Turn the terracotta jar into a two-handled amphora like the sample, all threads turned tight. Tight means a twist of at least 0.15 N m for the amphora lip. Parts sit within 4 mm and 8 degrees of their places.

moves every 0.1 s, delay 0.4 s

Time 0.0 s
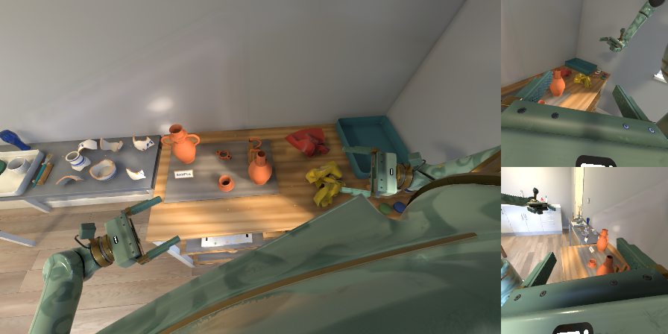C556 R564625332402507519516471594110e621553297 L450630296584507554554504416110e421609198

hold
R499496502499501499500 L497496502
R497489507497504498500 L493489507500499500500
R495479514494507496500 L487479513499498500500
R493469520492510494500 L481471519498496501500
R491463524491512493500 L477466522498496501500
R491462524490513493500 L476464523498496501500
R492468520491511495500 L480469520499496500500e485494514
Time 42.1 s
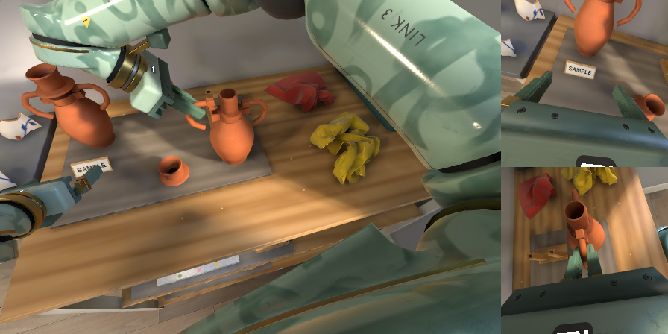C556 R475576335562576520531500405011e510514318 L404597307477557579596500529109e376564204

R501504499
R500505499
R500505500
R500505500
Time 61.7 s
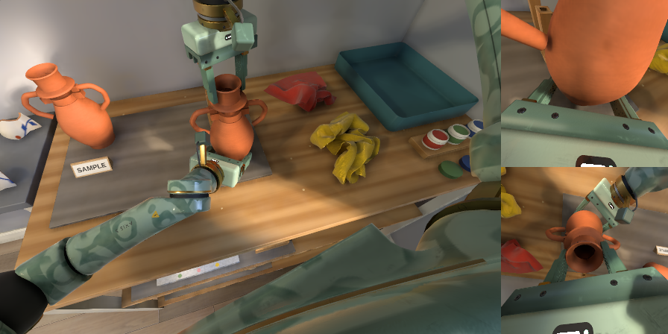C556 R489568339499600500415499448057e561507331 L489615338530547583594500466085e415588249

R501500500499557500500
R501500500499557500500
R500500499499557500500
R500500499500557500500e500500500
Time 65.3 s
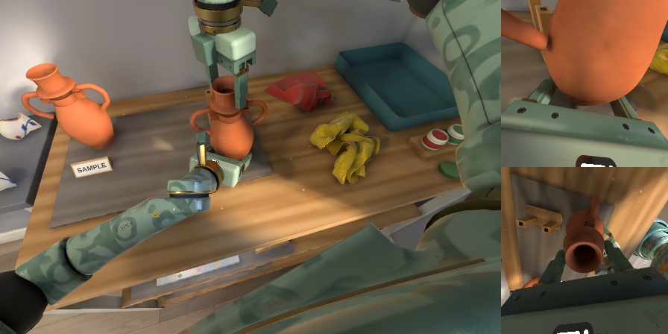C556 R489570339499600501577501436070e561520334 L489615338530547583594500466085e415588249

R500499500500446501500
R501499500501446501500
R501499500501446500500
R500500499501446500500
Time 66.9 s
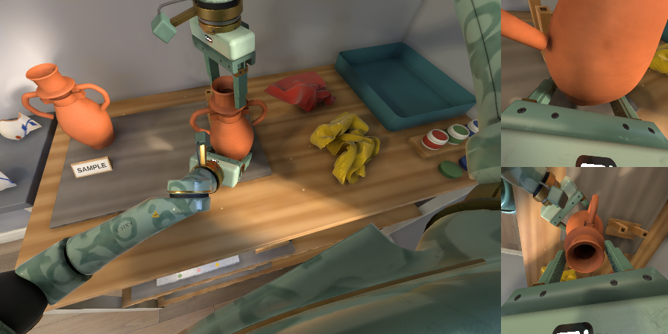C556 R489570339499600500420499560070e561510331 L489615338530547583594500466085e415588249

R500500500500446500500
R500500500500448500500
R500500499500460500500
R500499499500474500500
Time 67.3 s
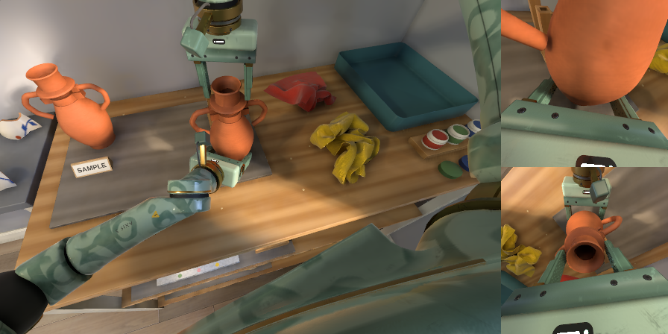C556 R489570339499600500400499497070e560508331 L489615338530547583594500466085e415588249

R500499500500487500500
hold
hold
R501500499500500500479
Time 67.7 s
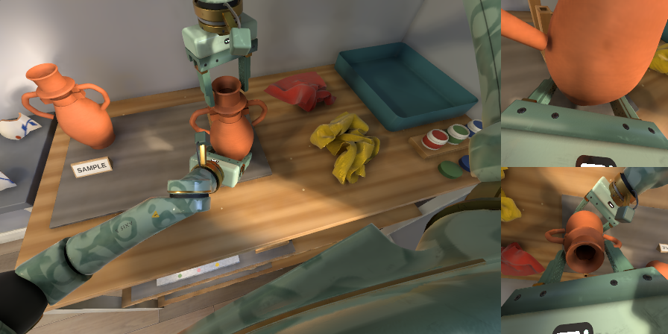C556 R489570339499600500422500437070e560507331 L489615338530547583594500466085e415588249

hold
hold
R500500500
hold
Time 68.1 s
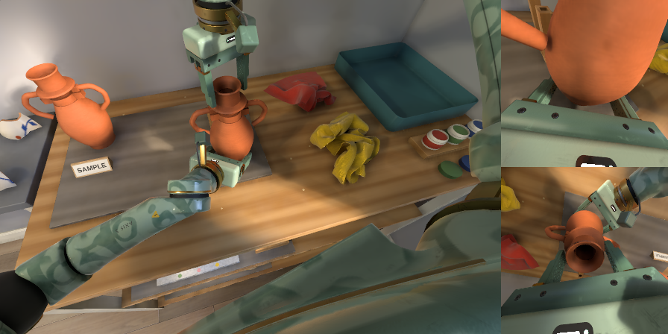C556 R489570339499600500427500431070e560507331 L489615338530547583594500466085e415588249

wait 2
R500500500500514500500
R500500500500529500500
R500500500500542500500
R500500500500551500500
R501500500500556500500
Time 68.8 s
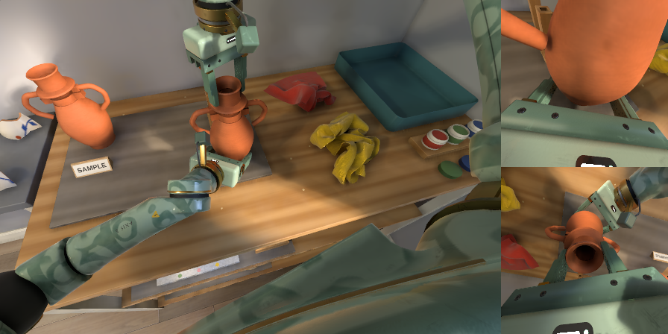C556 R489570339499600500426500432057e560507331 L489615338530547583594500466085e415588249

R501500500500557500500
R501500500500557500500
R500500500500557500500 L500500499
R500500499500557500500
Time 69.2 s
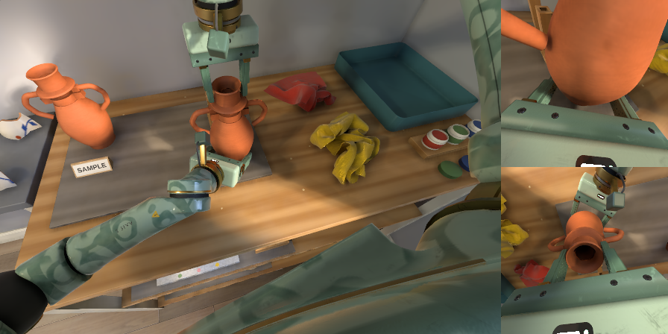C556 R489570339499600500402499479057e560508331 L489615338530547583594500466085e415588249

R501500499500557500500
R501500499499557500500e499503501
R501501500499557500500
R501501499499557500500
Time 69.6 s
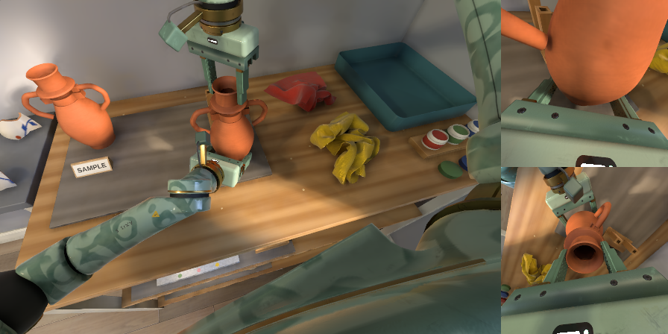C556 R489570339499600500418499557057e561510332 L489615338530547583594500466085e415588249

R501501499499557500500
R501501499499557500500
R500501499499557500500
R500501499499557500500
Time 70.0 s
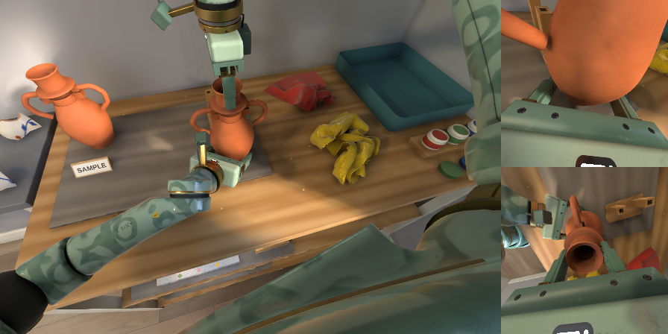C556 R489570339499600501496499600057e561512332 L489615338529547583594500467085e415588249

R500501499499557500500
R501501499499557500500
R501501498500557501500
R501501498500557501500
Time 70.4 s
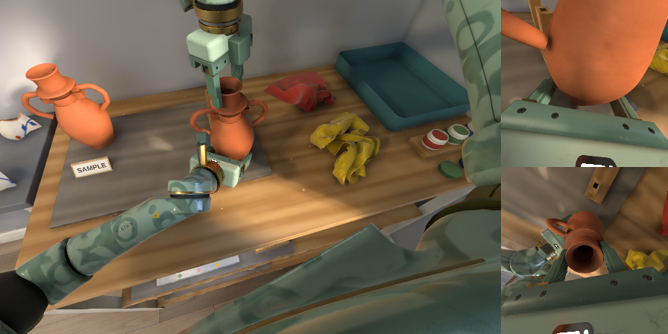C556 R489570339499600501570500571057e561515333 L489615338529547583594500467085e415588249

R500501499499557500500
R500501499499557500500
R500501499500557500500
R500501499500556500500
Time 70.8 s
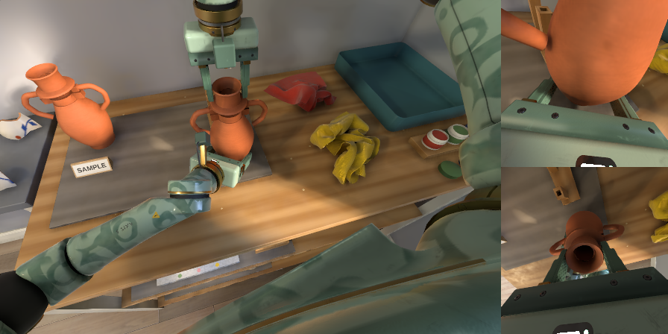C556 R489570339500600501600500508057e561517334 L489615338529547583594500467085e415588249

R500501499500556500500
R500501499500557500500
R500501499500555500500
R500501499500545500500
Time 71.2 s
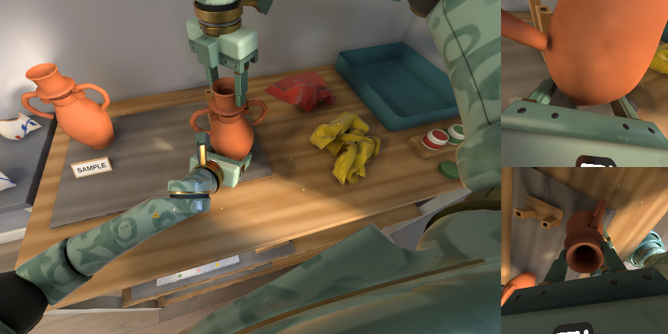C556 R489570339500600500567501425057e561521334 L489615338530547583594500467085e415588249

R500501499500531500513
R500501499500507500500
R500500499500484500500
R500499499500464501500
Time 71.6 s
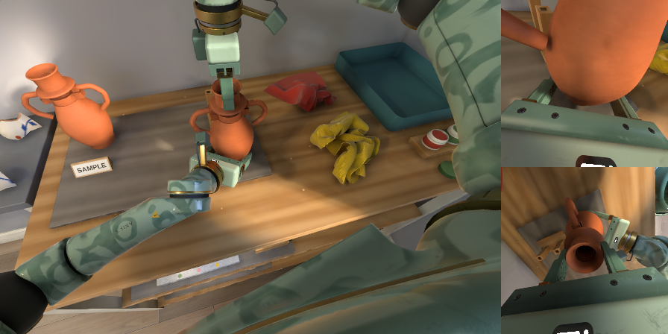C556 R489570339500600500494500400057e560525335 L489615338530547583594500467085e415588249

R500499499500452501500
R500499500501447500500
R500499500501447500500
R500499499500447500500
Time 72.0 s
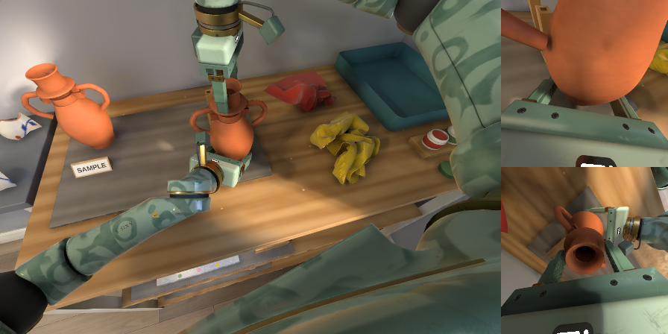C556 R489571339500600500493500400070e561525335 L489615338530547583594500467085e415588249

R500500499500446500500
R500500500500446500500
R500499500501446500500
R500499500501447500500
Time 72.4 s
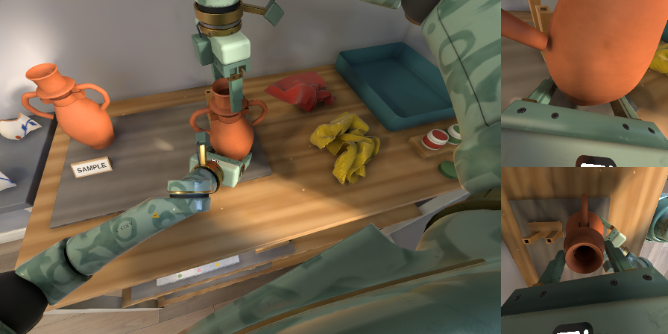C556 R489571339499600501555501417070e561522335 L489615338530547583594500467085e415588249

R500499499500447500500
R500500499500447500500
R500499500500446501500
R501499500500446501500
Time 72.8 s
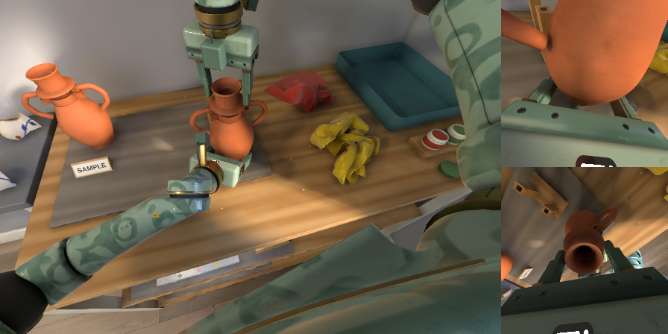C556 R489571339499600501599501488070e561518334 L489615338530547583594500467085e415588249

R501499500500447500500
R500500499501447500500
R500500499501446500500
R500499500500446500500
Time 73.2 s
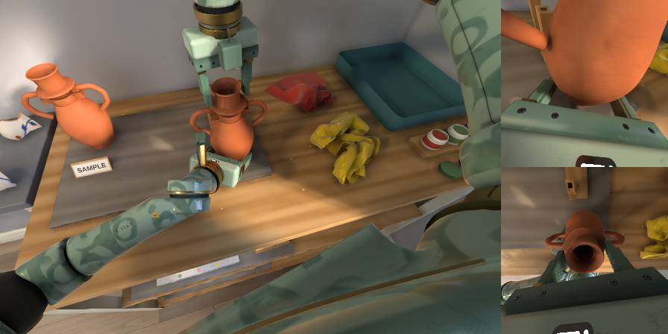C556 R489571339499600500579501561070e561515333 L489615338530547583594500467085e415588249

R500499500500447500500
R500500499500447500500
R500499499500446500500
R500499500500446500500
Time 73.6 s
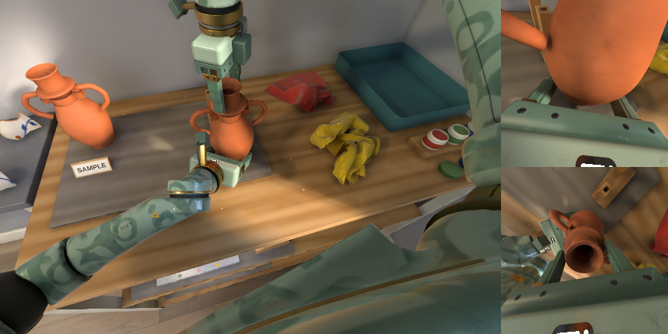C556 R489571339499600501515499599070e561513332 L489615338530547583594500467085e415588249

R500499500500447500500
R500500500501447500500
R501499499500447500500
R501499499500446500500
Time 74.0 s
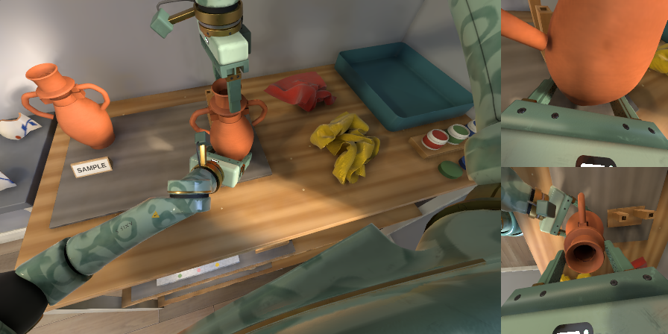C556 R489571339500600500442500582070e561511332 L489615338530547583594500467085e415588249

R500499500500448500500
R500500500500460500500
R500500499500474500500
R500499499500487500500
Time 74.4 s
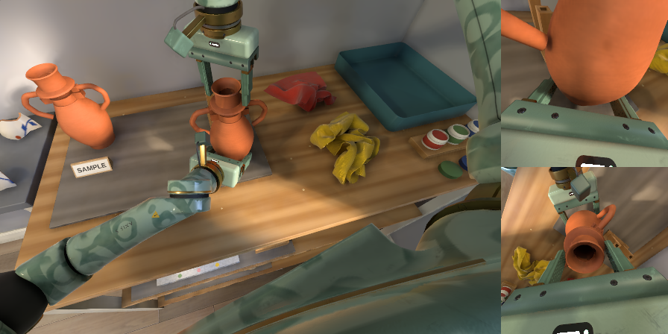C556 R489571339500600500402500519070e561509331 L489615338530547583594500467085e415588249

hold
hold
R500500500500500500479
hold
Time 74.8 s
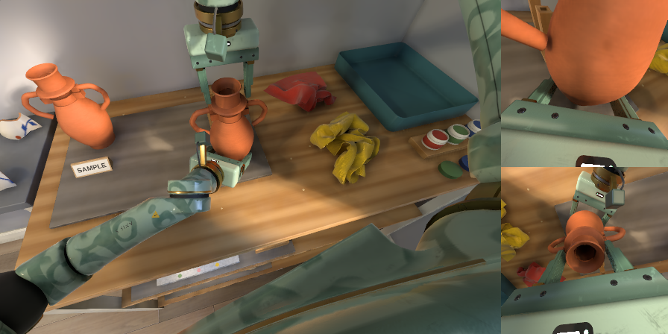C556 R489571339499600500404499471070e560508331 L489615338530547583594500467085e415588249

hold
hold
hold
R501500499500501500490
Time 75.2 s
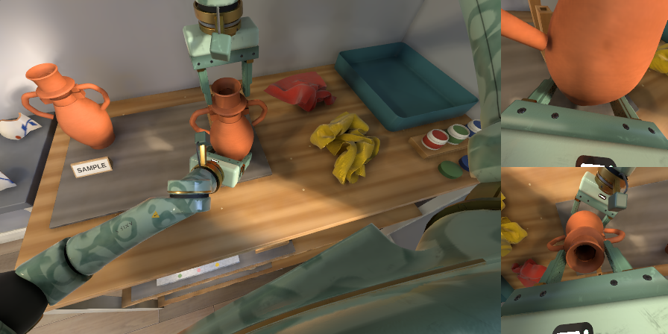C556 R489571339499600500406499467057e560508331 L489615338530547583594500467085e415588249

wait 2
R500500500500513500505
R500500500500528500500
R500500499500542500500
R501500499500550500500
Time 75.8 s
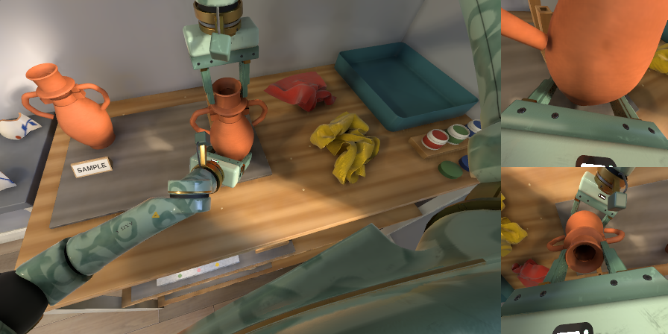C556 R489571339499600500405499467057e560508331 L489615338530547583594500467085e415588249

R501500500500554500500e500500500
R501501499500555500500
R500501499500556500500
R500501499500556500500
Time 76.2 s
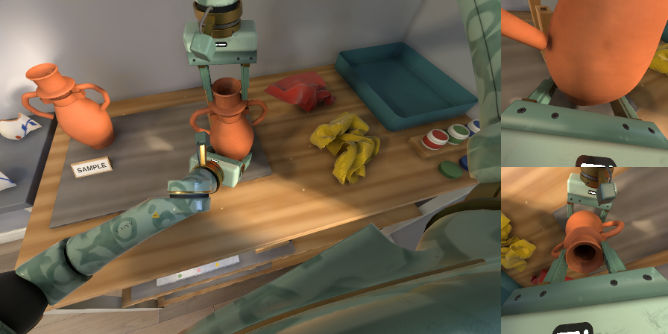C556 R489571339500600500401499511057e560509331 L489615338530547583594500467085e415588249

R500501500499556500500
R501501499500555500500
R501501499500555500500
R501501499500556500500
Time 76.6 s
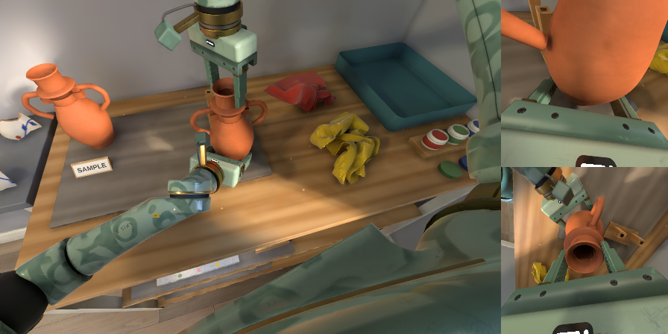C556 R489571339499600501431499572057e561510332 L489615338530547583594500467085e415588249

R500501500499556500500
R500501499499556500500
R501501499500556500500
R501501499500555501500
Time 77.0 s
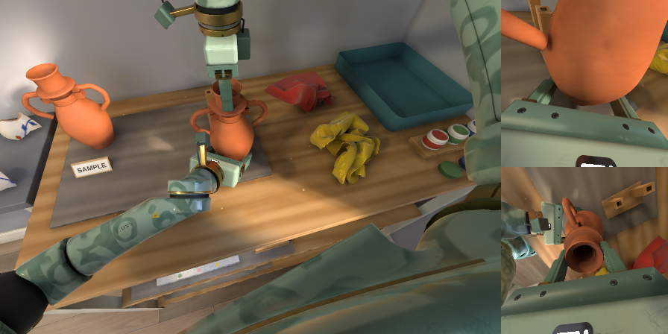C556 R489571339499600501503499600057e561512332 L489615338530547583594500467085e415588249

R501501499500555500500
R500501499499556500500
R500501500499556500500
R500501499500554500500
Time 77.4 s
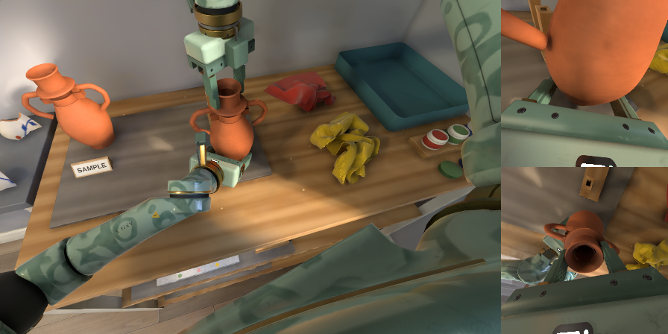C556 R489571339499600501580500560057e561515333 L489615338530547583594500467085e415588249

R501501499500543500500
R501501499500532500500
R500501499500526500500
R500501499500525500500
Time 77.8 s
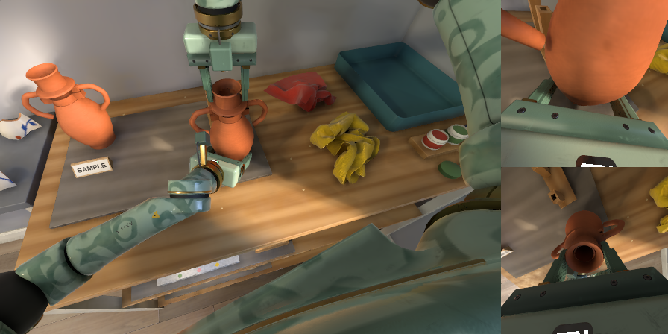C556 R489571339500600500599500485057e561518334 L489615338530547583594500467085e415588249

R500501500500524500500
R501501499500524501500
R501501499500525500500
R500500500500500500500 L500500500500500500500
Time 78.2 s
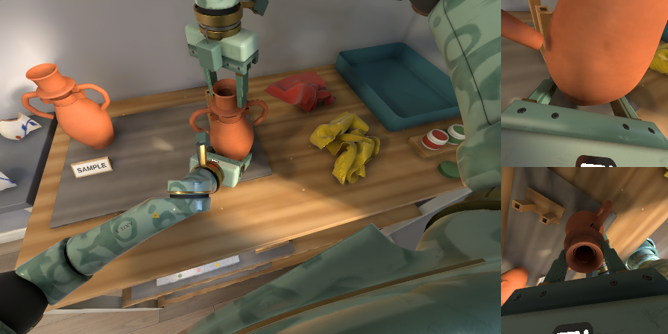C556 R489571339500600501581501442057e561520334 L489615338530547583594500466085e415588249

R500499500500491500505
R500499499
hold
R500499499500498500505
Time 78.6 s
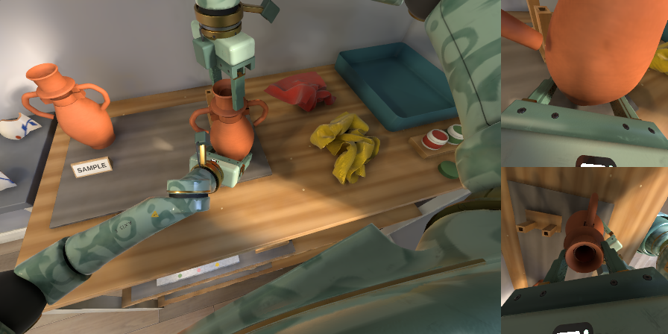C556 R489571339499600501560501420058e561521334 L489615338531547583594500465085e414588249

hold
R500499499500502500500
R500499499500506500500
R500499499500507500500
hold
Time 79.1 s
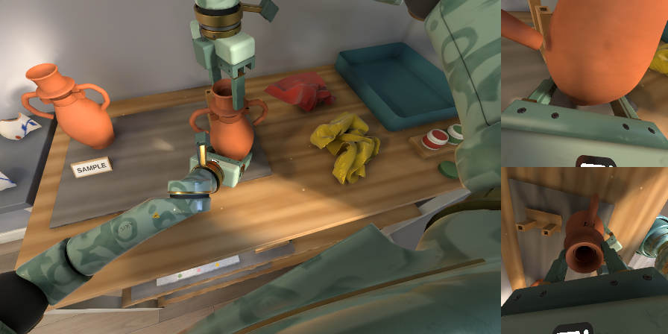C556 R489571339499600501567501426058e561521334 L489615338530547583594500467085e415588249

R500499500500504500500
hold
R500499499500503500532 L499499500500498500525
hold
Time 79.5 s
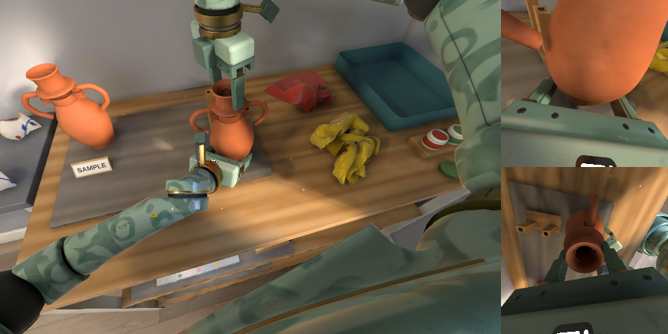C556 R489571339499600501564501423058e561521334 L489615338532546583593500464085e414588249

hold
hold
hold
R500495500 L500498497
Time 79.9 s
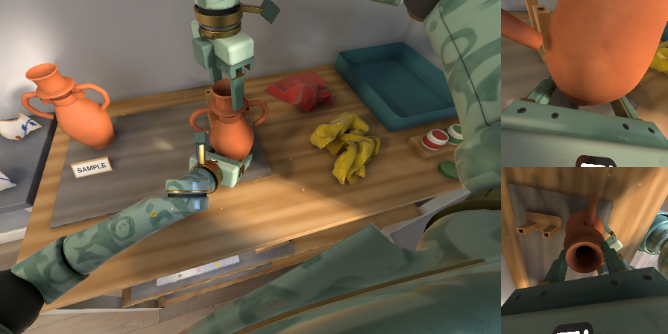C556 R489571339499600500562501422066e561521334 L489615338532547583593500464103e414587249

R500488500 L498497494
R501479499501500501500 L496494489
R502473497502500501500 L495491484
R505472493505500504500 L493488479
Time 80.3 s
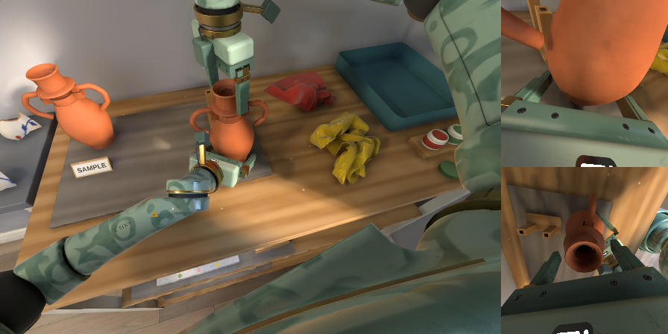C556 R489571339499600500561501421090e561521334 L489615338531547583594500466110e414588249

R509474488510499507500 L491486475
R514479482515500511500 L490485472
R518482476519500515500 L491484472
R520487474520500516500 L492486474
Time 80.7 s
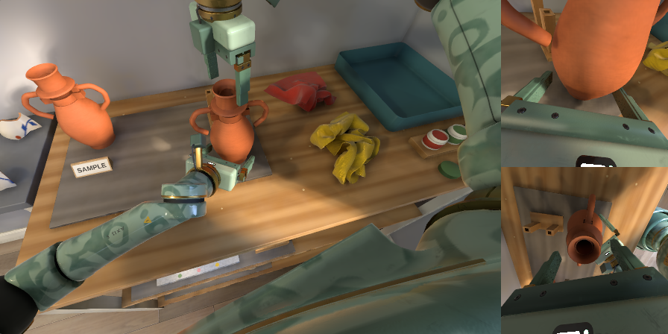C556 R489562338498600502561503421090e563516333 L487612333530547583594500466110e410588245

R520491475520500516500 L493488478
R516495480516500513500 L494490484
R510497486511500509500 L496493489
R505498493506500504500 L497496493
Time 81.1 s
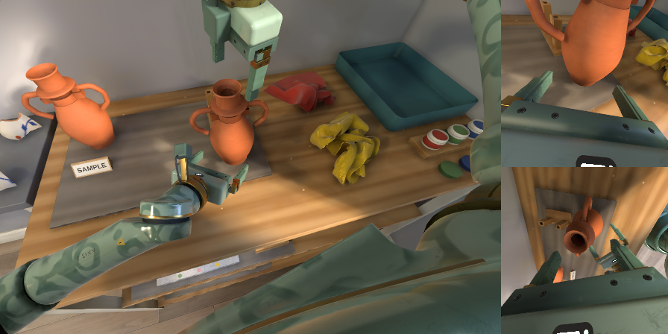C556 R496554330480595525558532425090e578515330 L483606322531547583594499466110e404588239

hold
hold
hold
hold
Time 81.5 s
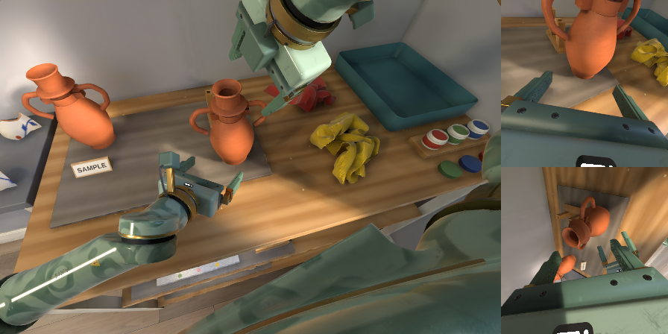C556 R501552323465583544550556434090e586517328 L481603316530547583594499466110e401587236

hold
hold
hold
hold
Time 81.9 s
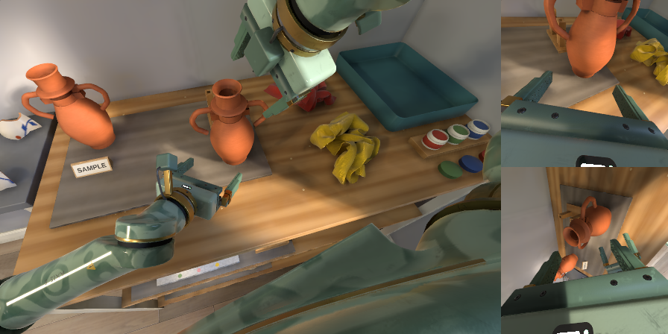C556 R501552323465582545550557435090e586517327 L481603315530547583594499466110e401587236

hold
hold
hold
hold
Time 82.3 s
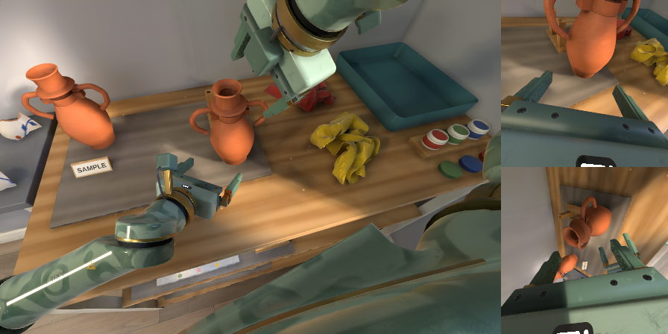C556 R501552323465582544550557435090e586517328 L481603315530547583594499466110e401587236

hold
hold
hold
hold
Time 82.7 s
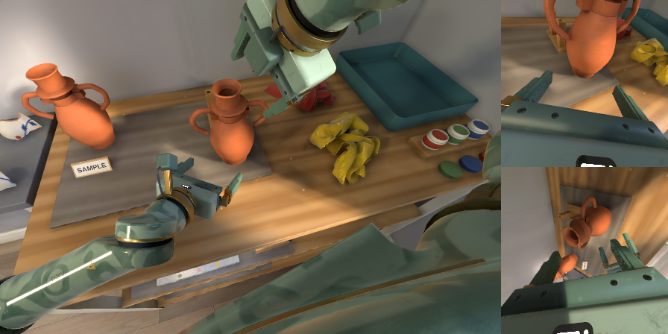C556 R501552323465582544550557435090e586517328 L481602315530547583594499466110e401587236

done
